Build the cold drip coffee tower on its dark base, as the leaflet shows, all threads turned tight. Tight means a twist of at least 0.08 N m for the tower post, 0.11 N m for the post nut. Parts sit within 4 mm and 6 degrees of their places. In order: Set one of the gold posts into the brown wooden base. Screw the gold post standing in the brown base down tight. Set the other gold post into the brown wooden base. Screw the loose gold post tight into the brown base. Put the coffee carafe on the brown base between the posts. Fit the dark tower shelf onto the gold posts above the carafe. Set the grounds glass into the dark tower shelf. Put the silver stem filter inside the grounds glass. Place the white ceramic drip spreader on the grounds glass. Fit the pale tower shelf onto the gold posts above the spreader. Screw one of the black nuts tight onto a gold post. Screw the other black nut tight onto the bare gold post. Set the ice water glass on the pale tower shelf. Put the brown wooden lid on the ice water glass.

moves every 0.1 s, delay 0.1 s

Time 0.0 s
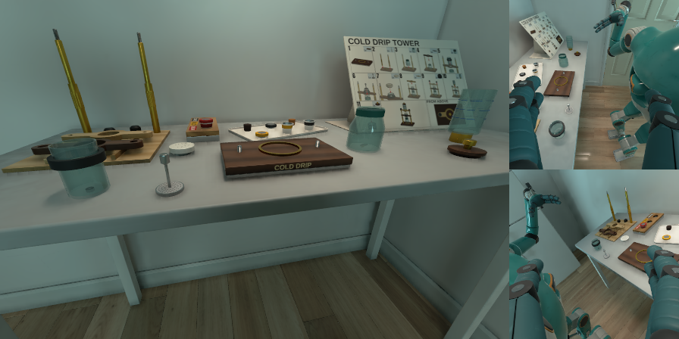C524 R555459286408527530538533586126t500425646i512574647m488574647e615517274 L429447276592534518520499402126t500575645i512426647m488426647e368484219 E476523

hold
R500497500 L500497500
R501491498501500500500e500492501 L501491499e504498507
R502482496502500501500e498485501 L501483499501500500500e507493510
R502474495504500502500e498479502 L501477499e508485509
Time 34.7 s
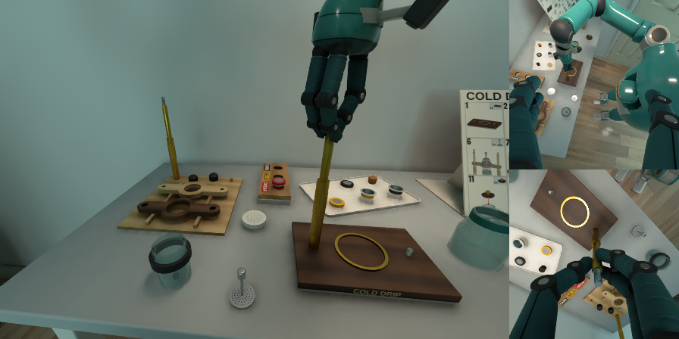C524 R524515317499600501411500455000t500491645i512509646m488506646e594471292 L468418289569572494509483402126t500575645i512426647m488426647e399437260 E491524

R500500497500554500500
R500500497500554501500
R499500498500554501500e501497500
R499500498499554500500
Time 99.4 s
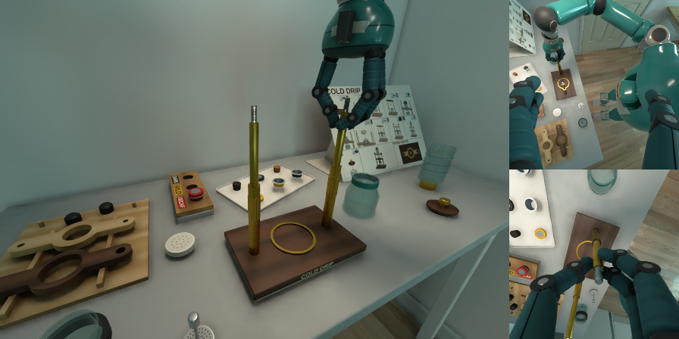C524 R531515331499600501574501433000t500491645i512512647m488506646e595470292 L468418289569572494509483402126t500575645i512426647m488426647e399437260 E491524

R500500501500523500500
R501500501500543500500
R502500501500553500500e501498500
R502500500500554500500m500498499
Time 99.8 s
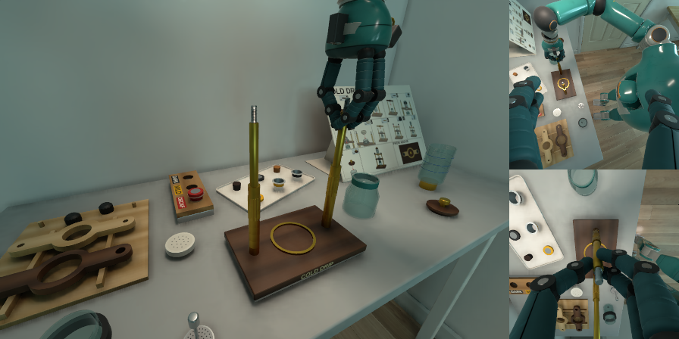C524 R532515332499600501529501404000t500491645i512511646m488506646e595470292 L468418289569572494509483402126t500575645i512426647m488426647e399437261 E491524

R501500499499554500500
R501500499499555500500
R501500499500555500500
R501500499500554500500e502498499
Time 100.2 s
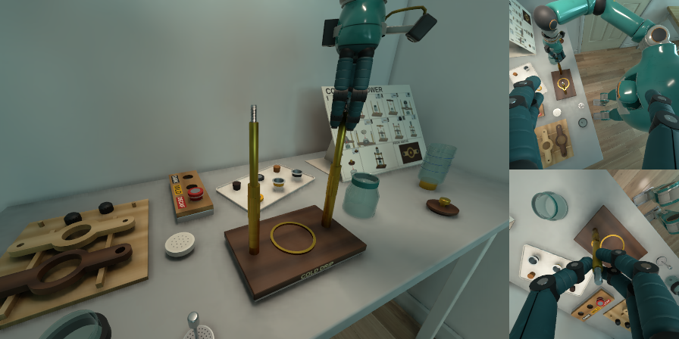C524 R533514332499600501450500413000t500491645i512510646m488505645e596470291 L468418289569572494509483402126t500575645i512426647m488426647e399437260 E491524

R500500498500554500500t500506498i500496498m500497499
R500500498500554500500t500507497i500495498
R500500498499554500500m500497499
R499500498499554501500
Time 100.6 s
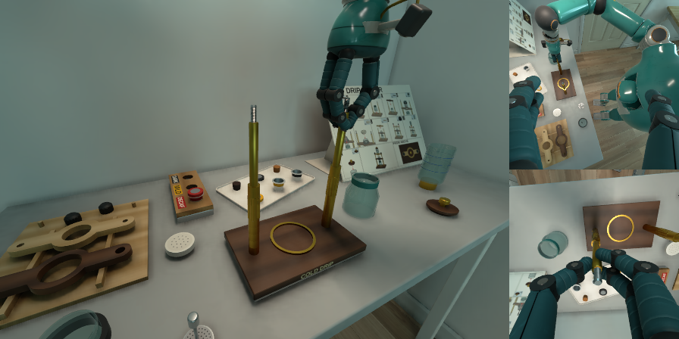C524 R533515331499600501403499477000t500491645i512510646m488504645e596470291 L468418289569572494509483402126t500575645i512426647m488426647e399437260 E491524

R498500498500554501500e501498499
R498499498500555500500
R498499498500555500500
R497500498500554500500
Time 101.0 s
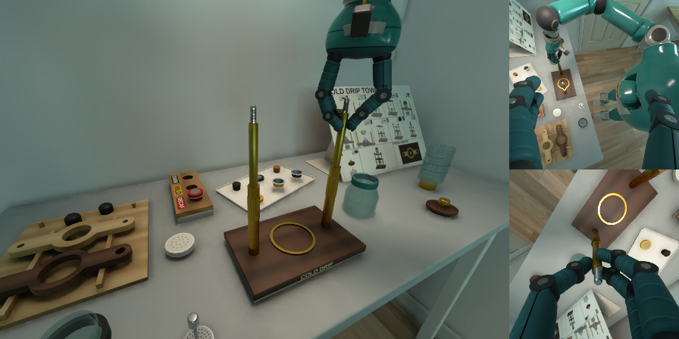C524 R533515330499600501417499555000t500491645i512510646m488504645e596470291 L468418289569572494509483402126t500575645i512426647m488426647e399437260 E491524

R497500499500554500500
R497500499500554501500
R496500500500555501500e499499501
R496500500500555500500
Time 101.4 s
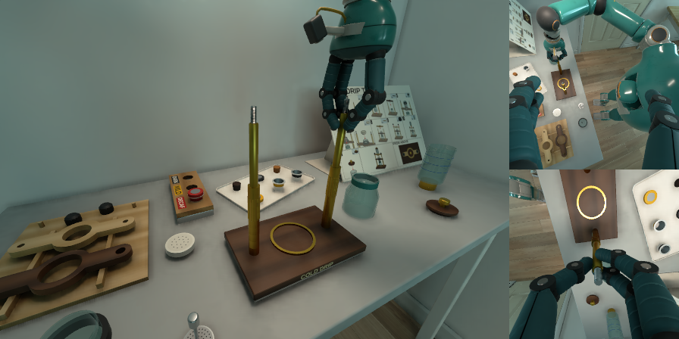C524 R532515330499600501484499599000t500491645i512510646m488504645e596470291 L468418289569572494509483402126t500575645i512426647m488426647e399437261 E491524

R496499501500554500500
R496499501500554500500
R497500501500554501500
R497500502500554501500
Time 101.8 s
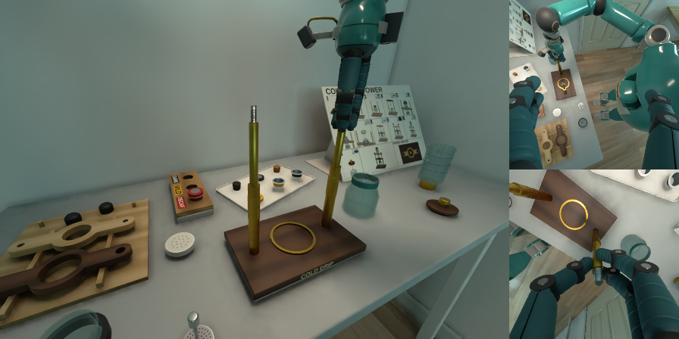C524 R532515330499600501560500580000t500491645i512510646m488504645e596471291 L468418289569572494509483402126t500575645i512426647m488426647e399437261 E491524

R498500502500555500500e498498501
R498500503500555500500t500506498
R499499503500554500500t500502499i500497499m500501500
R499499502500547500500t500496500i500502500m500507501
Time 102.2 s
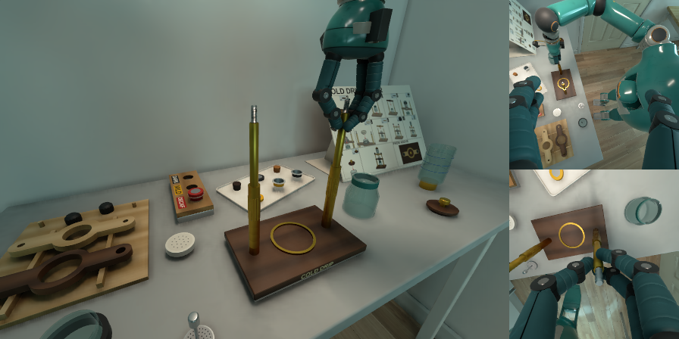C524 R531515331499600500599501510000t500492645i512511646m488505646e595471292 L468418289569572494509483402126t500575645i512426647m488426647e399437261 E491524

R500500501500509500500t500492501i500505500m500511501
R500500500500469500500t500491501i500505500m500510501
R501500499501450500500t500494501i500505500m500509501
R501500498501445500500m500506500e502496499
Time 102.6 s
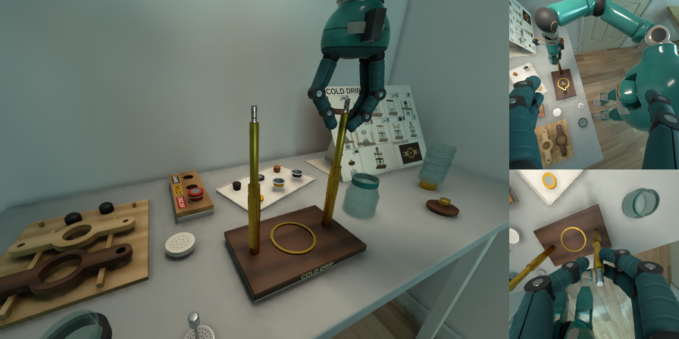C524 R531515331499600501597501524014t500484645i512515646m488515647e595471292 L468418289569572494509483402126t500575645i512426647m488426647e399437261 E491524

R501500498500445500500i500501500m500502500
R501500499500446500500m500499500
R501501499500446500500
R502500500500446500500
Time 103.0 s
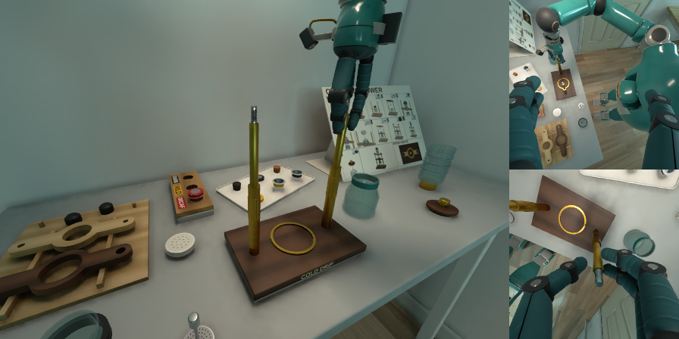C524 R532515330499600501548500588018t500483646i512517646m488517647e596471291 L468418289569572494509483402126t500575645i512426647m488426647e399437260 E491524

R502500500500446500500
R502500500500445500500
R501500500501445500500e502496500
R501500501501446500500
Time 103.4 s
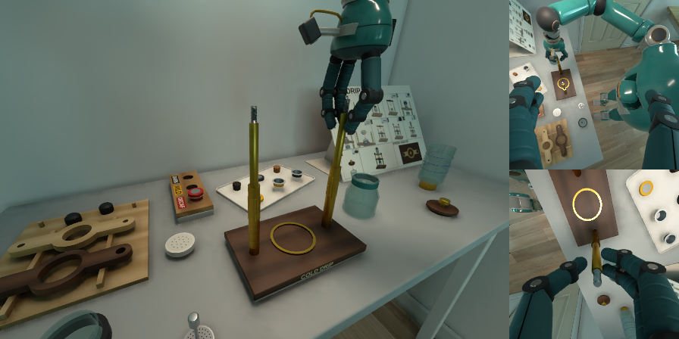C524 R532515330499600501469499595017t500483646i512517646m488516647e596471291 L468418289569572494509483402126t500575645i512426647m488426647e399437260 E491524

R501499501500446500500
R502499501500446500500
R501500501500446500500
R501501502500446500500
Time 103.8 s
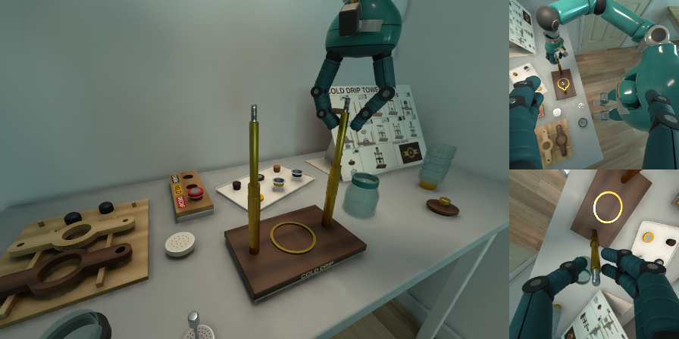C524 R533514330499600501406498533017t500483646i512517646m488516647e597470291 L468417289569572494509483402126t500575645i512426647m488426647e399437261 E491524

R500500502500445500500
R500500502501445500500e499497500
R499500502501445500500
R499500501501446500500
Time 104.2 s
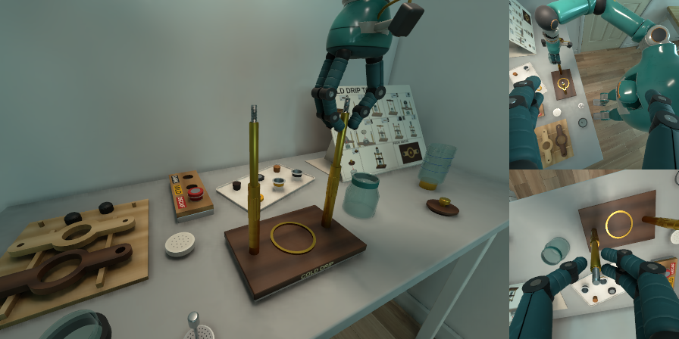C524 R533515331499600501412499453017t500483646i512517646m488516647e596470291 L468418289569572494509483402126t500575645i512426647m488426647e399437260 E491524

R499501500500446500500
R499500501500445500500
R498499501500445500500
R498500500501446500500t500505500i500496500m500496500e498497501
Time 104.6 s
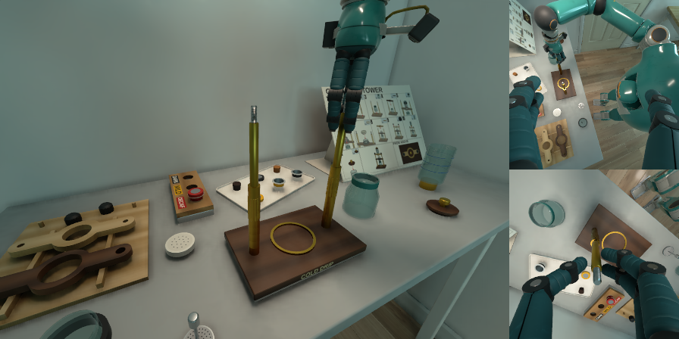C524 R532515332499600500474500403017t500483646i512517646m488516647e595470291 L468418289569572494509483402126t500575645i512426647m488426647e399437260 E491524

R498500500501446500500t500506500m500495500
R499500500501446500500t500506500i500496500m500495500
R499500500500446500500t500506500i500495500m500495500
R499500499500449500500t500506500i500495500m500495500
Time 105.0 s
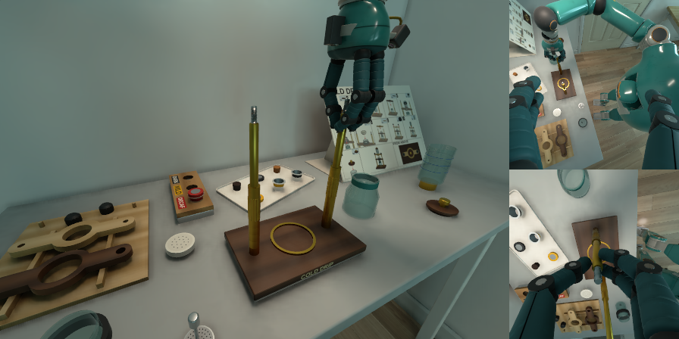C524 R532515332499600501552501415006t500489646i512513647m488511647e595470292 L468418289569572494509483402126t500575645i512426647m488426647e399437260 E491524

R499500499500468500500t500505500i500501500m500495500
Rt500500499m500494500
Rt500504498i500495499m500498499
R500500500500500500500t500507497i500492498m500498498
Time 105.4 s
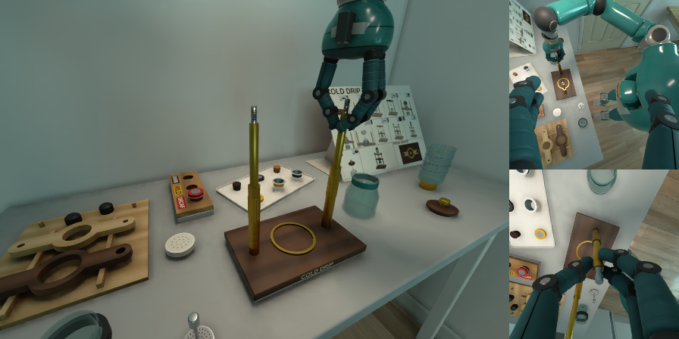C524 R531515331499600500574501433002t500491646i512513647m488507647e595470292 L468418289569572494509483402126t500575645i512426647m488426647e399437260 E491524

Rt500507497
R500500500500504500500t500507497m500498499
R501500500500523500500
R501500501500543500500e501497500
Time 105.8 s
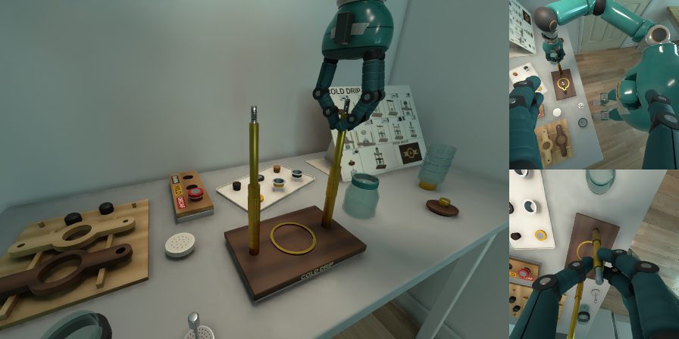C524 R531515331499600501564501423000t500492646i512511647m488507646e595470292 L468418289569572494509483402126t500575645i512426647m488426647e399437260 E491524

R501500501500552500500m500497499
R502500500500554500500
R502500499500554500500
R501500499499554500500t500507497
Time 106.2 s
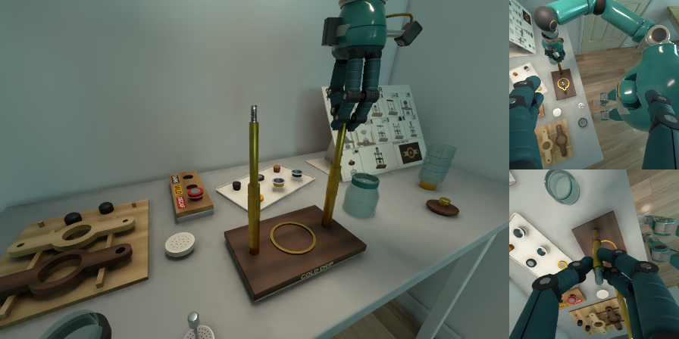C524 R532515332499600501499501400000t500492646i512511647m488506646e595470291 L468418289569572494509483402126t500575645i512426647m488426647e399437260 E491524

R501500498499555500500t500508497m500497499
R500500498500555500500t500509496i500493497m500497498e502498499
R500500498500554500500
R500500497499554500500
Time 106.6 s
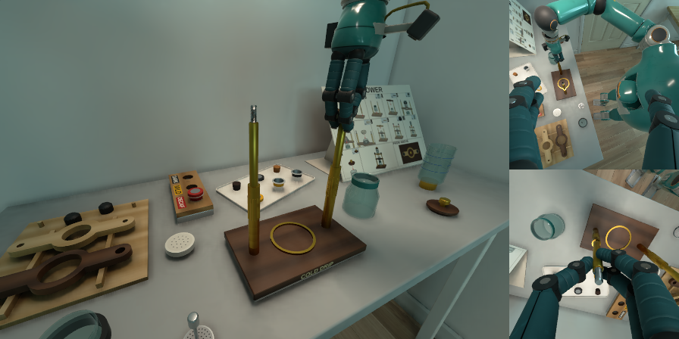C524 R533515332499600501420500440000t500492646i512510647m488504645e596470291 L468418289569572494509483402126t500575645i512426647m488426647e399437260 E491524

R499500497499554501500
R498500497500554500500
R498500497500554500500
R497500498500554500500e501498500
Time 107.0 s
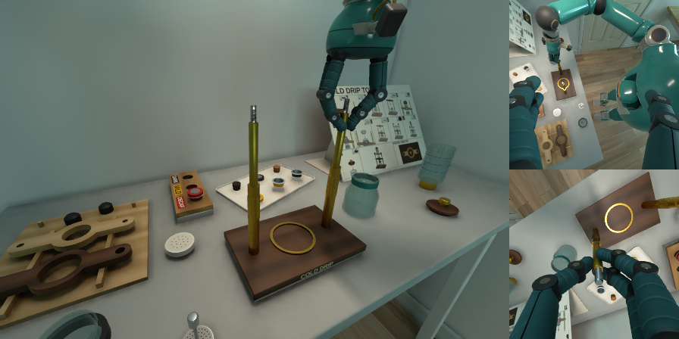C524 R533515331499600501402499518000t500492646i512510647m488504645e596471291 L468418289569572494509483402126t500575645i512426647m488426647e399437260 E491524

R497500498500554501500
R497499498500554501500
R496499499500554501500
R496500499500554500500
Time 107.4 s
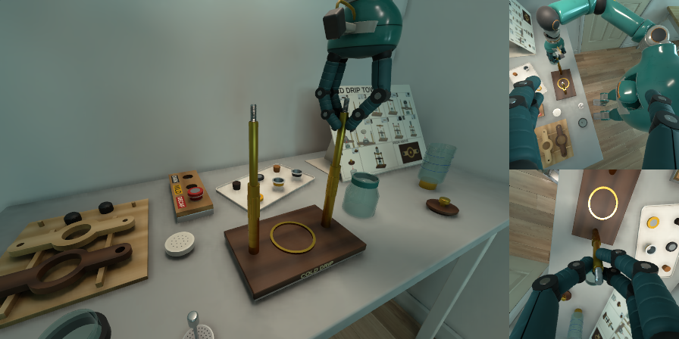C524 R533515330499600501445499584000t500492646i512510647m488504645e597470291 L468417289569572494509483402126t500575645i512426647m488426647e399436261 E491524

R496500500500554500500
R496500501500554500500e498498501
R496499501500555501500
R496499502500555501500
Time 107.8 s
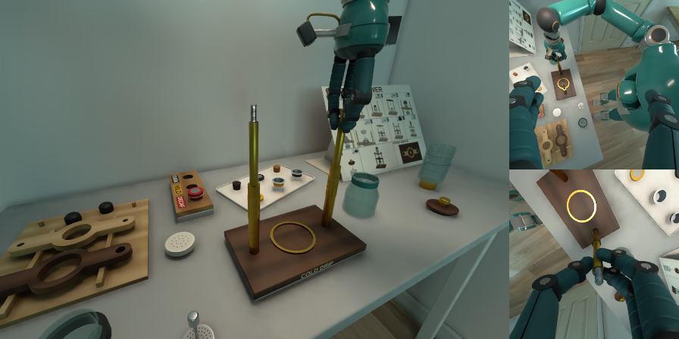C524 R532515330499600500524500597000t500492646i512510647m488505645e596470291 L468417289569572494509483402126t500575645i512426647m488426647e399436261 E491524

R497500502500554500500
R497500502500554500500
R497500503501555500500
R498500503501555500500i500494498e498498500
